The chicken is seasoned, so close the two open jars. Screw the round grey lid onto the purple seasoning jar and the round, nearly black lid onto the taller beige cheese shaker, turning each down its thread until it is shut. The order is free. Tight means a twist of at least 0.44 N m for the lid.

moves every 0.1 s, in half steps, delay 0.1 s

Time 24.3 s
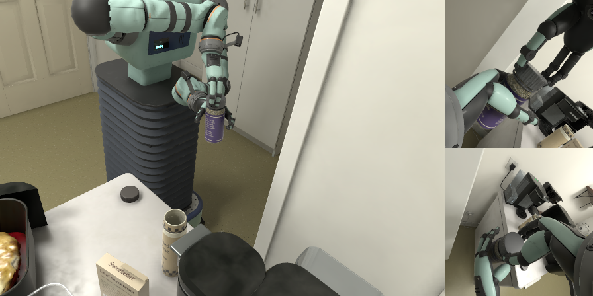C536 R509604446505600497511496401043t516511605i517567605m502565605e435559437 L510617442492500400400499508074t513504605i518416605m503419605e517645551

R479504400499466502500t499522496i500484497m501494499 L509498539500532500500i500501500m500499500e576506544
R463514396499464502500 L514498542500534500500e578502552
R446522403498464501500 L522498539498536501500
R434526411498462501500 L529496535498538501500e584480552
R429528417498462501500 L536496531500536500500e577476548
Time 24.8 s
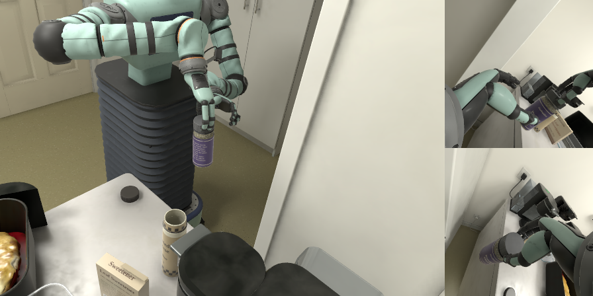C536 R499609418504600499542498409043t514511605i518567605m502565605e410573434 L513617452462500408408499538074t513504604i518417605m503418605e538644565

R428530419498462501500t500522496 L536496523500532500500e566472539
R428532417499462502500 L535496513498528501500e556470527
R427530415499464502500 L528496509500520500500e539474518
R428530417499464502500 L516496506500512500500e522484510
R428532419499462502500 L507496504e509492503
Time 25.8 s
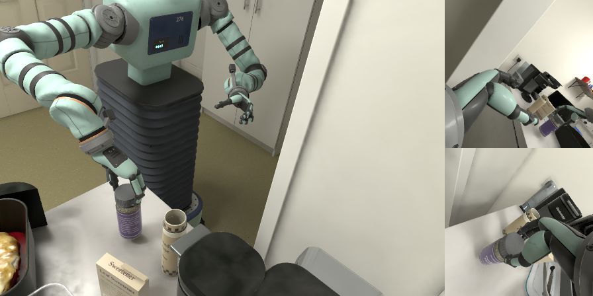C536 R466631378501600501589499454043t512511605i518567605m502565605e392582438 L521617456439500421421499561074t513504604i518417605m503418605e551637572

R499512504
R501504504
hold
hold
hold
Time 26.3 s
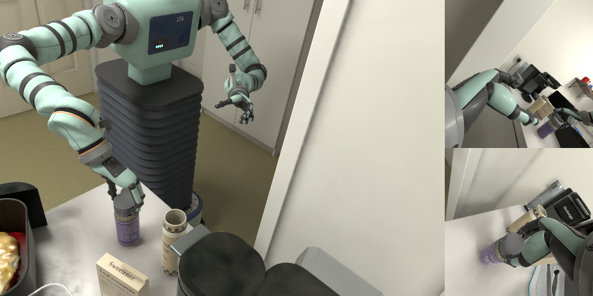C536 R466634378500600500590500456043t512511604i518567605m502565605e392583438 L521617456439500421421499561074t513504604i518417605m503418605e551637572

hold
R499498504t500517497i499488498m501495499
Rt500506500i500496500m501498500
Rt500499500i500501500m500501500
Rt500499500i500501500
Rt500499500i500502500m500502500
Rt500498500i500502500m500503500
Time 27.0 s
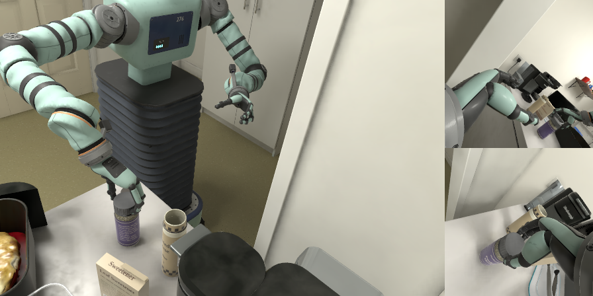C536 R466634378500600500590500456047t512508605i518569605m502567605e392583438 L521617456439500421421499561074t513504604i518417605m503418605e551637572

Rt500495500i500506500m500506500
Rt500491500i500510500m500511500
Rt500493500i500507500m501509500
Rt500497500
hold
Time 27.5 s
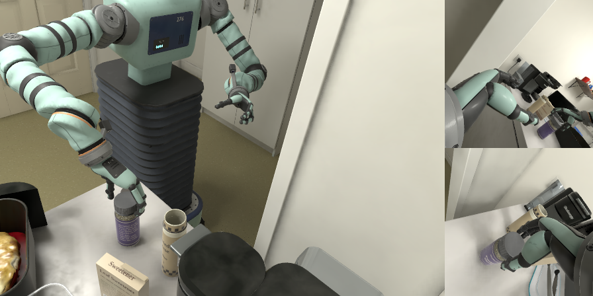C536 R466634378500600500590500456065t512500605i518578606m503578605e392583438 L521617456439500421421499561074t513504604i518417605m503418605e551637572

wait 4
R499490502
R499472504500504500500
R500452513500510500500
R493452546500516500500
R485464584500520500500
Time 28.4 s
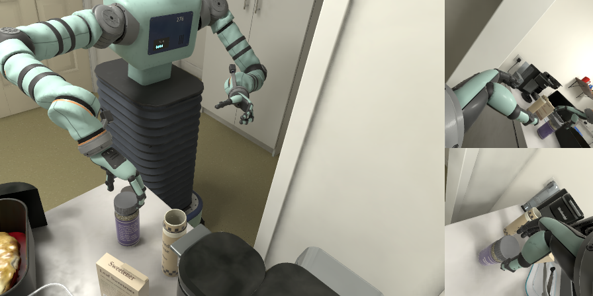C536 R465627382500600500587500450065t512500605i518578606m503578605e388577440 L521617456439500421421499561074t513504604i518417605m503418605e551637572

R479504600500522500500
R481546599500522500500
R485574590502522499500
R487586577502522499500
R491584561502520499500
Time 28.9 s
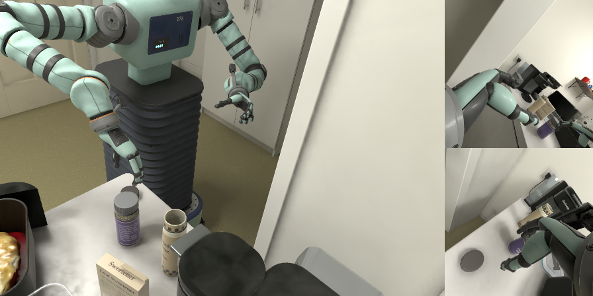C536 R460640407500600499574499432065t512500605i518578606m503578605e378569447 L521617456439500421421499561074t513504604i518417605m503418605e551637572

R493574546502516499500
R493554531502512499500
R496530520500508500500
R499512511
hold
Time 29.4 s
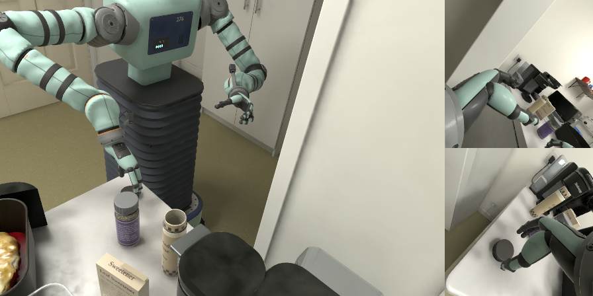C536 R459653414500600500567499425065t512500605i518578606m503578605e379575446 L521617456439500421421499561074t513504604i518417605m503418605e551637572

hold
hold
R501518502m500499500
R501538502t501505500i500497500m500498500e513524488
R500538500501500502500t500501500i500499500e511524488
R501526502t500504500i500496500m500495500 Le501500498
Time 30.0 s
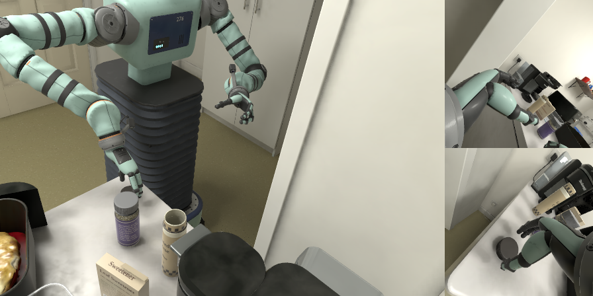C536 R459659414500600500567500425062t513503605i518577606m503577605e380578444 L521617456439500421421500561074t513504604i518417605m503418605e551636573

R499514504t500504500i500496500m500495500
R501504504i500496500m500495500
R501496502t500504500i500496500m500495500
Rt500504500i500496500m500495500
Rt500504500i500496500m500495500
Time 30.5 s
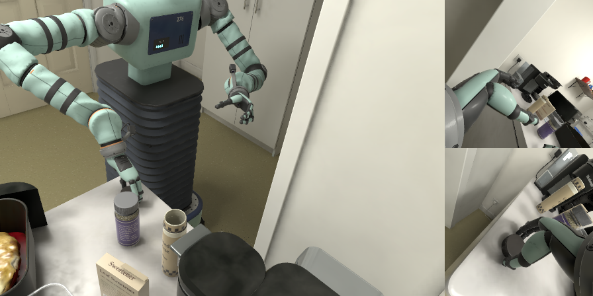C536 R459663414499600500567501425049t513508605i518570606m503569605e381580444 L521617456439500421421499561074t513504604i518417605m503418605e551637572

Rt500504500i500495500m500495500
Rt500504500i500495500m500495500
Rt500499500i500495500m500499500
Rt500502500i500499500
Rt500507499i500497499m500499499
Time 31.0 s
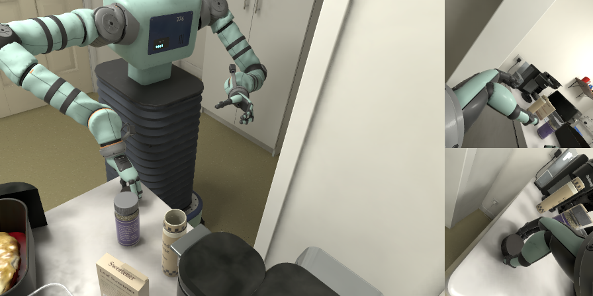C536 R459663414499600500567501425044t513509605i518566606m503565605e381580444 L521617456439500421421499561074t513504604i518417605m503418605e551637572

Rt501512499i500495499m500497499
Rt501512499i499494499m500496499
R501492502i499493499m500495499
R502474499499498498500t500509499
R505448494497496497500i500494500m500496500
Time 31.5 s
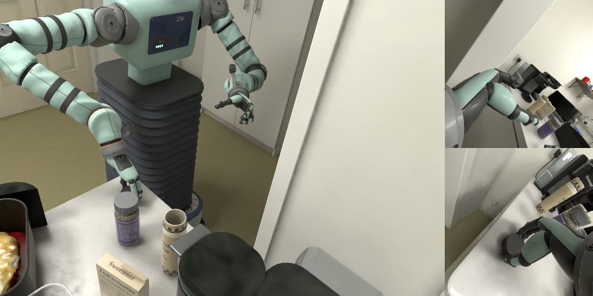C536 R459661413500600500567500426041t513511605i518566605m503565605e380579444 L521617456439500421421499561074t513504604i518417605m503418605e551637572

R508418491497494497500t500508499
R513394486497490497500
R517384478497488497500i500495499
R520388469497490497500m500497499
R529396456496490495500t500508499
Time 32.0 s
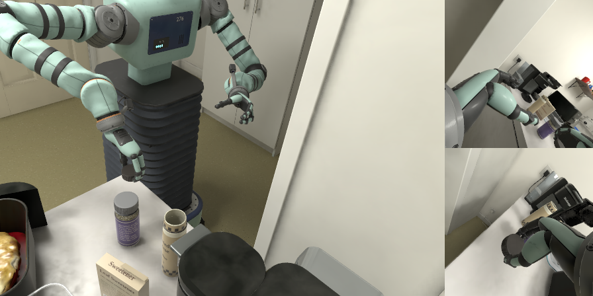C536 R463634407503600497573496432042t513511604i518565605m503564605e378566448 L521617456439500421421499561074t513504604i518417605m503418605e551637572

R538406445496490495500
R549424431497490497500
R556444421497488497500
R559466412496490495500
R560484407494490495500
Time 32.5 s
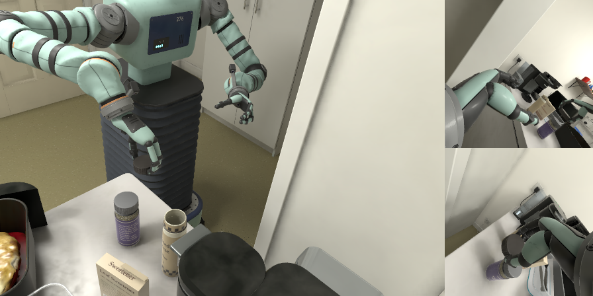C536 R477616386508600496580491440042t512511604i518565605m503564605e391575439 L521617456439500421421499561074t513504604i518417605m503418605e551637572

R562492407494490495500
R559496412494492495500
R549502427493494496500
R539508447493496498500
R521514471496498499500
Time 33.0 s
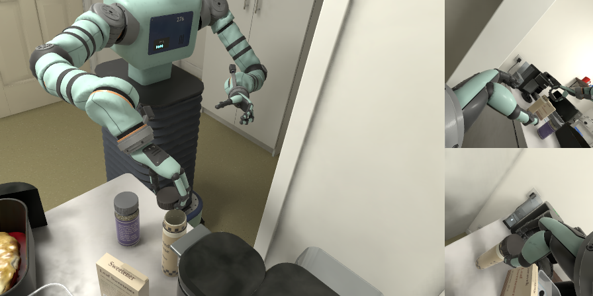C536 R492616364512599494584487448042t512511604i518565605m503564605e419585432 L521617456439500420420499561074t513504604i518417605m503418605e551637572

R507516489496500499500
R499510498496500499500
hold
hold
hold
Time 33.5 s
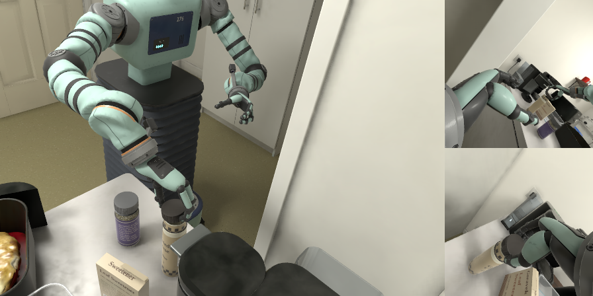C536 R493618362513599493585485449042t512511604i518565605m503564605e421587432 L521617456439500421421499561074t513504604i518417605m503418605e551637572

R501498504t501510499
R499500504t501516498i499491499m501495499
R499504504t502520497i499488498m501493498
R499504504t502520497
R501502504t502520496i500487497m500492498
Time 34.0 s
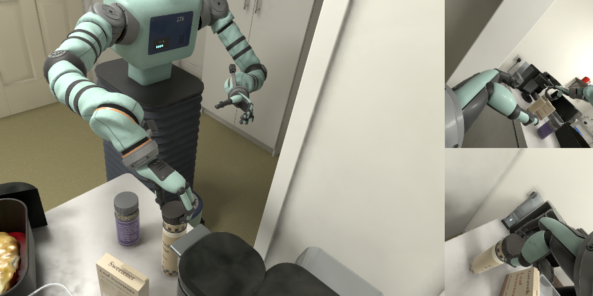C536 R493620362512599492585486449041t513512604i518565605m504564605e421588432 L521617456439500421421499561074t513504604i518417605m503418605e551637572

R503498503
R505498503i499487498
R504500501501500502500
R501500502501500504500
R501502504505500509500
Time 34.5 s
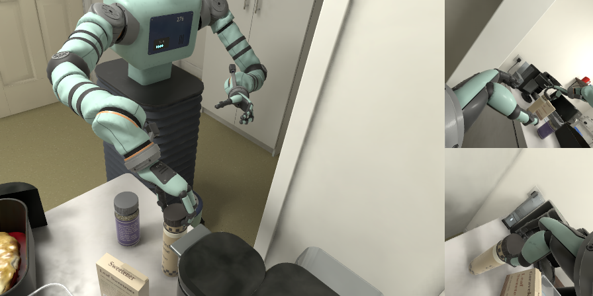C536 R494621362511599493585487449040t513512604i517565605m503564605e424588432 L521617456439500421421499561074t513504604i518417605m503418605e551637572

R501502504508500514500
R503500503508500514500
R501500504508500512500
R499502504t500520496
R500504506
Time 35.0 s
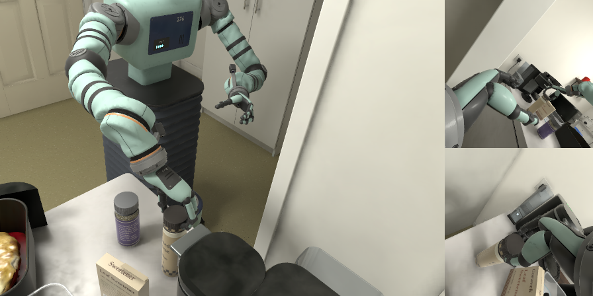C536 R494623362500600500586500448040t513512604i517565605m503564605e434585433 L521617456439500421421499561074t513504604i518417605m503418605e551637572

R499504504
R497504505
R499504504
hold
hold
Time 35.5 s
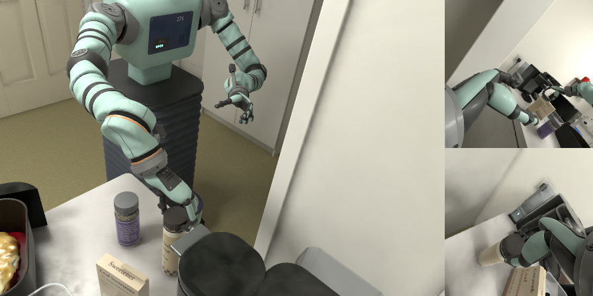C536 R494623362501600500586499448040t512512604i517565605m503564605e434586433 L521617456439500421421500561074t513504604i518417605m503418605e551637572

hold
Rt501524495i500485497m501491498
R497510505t502530492i500481495m501489497
R499514504t502531492i500480495
R499516502501500502500
R498516501501504502500t503531492
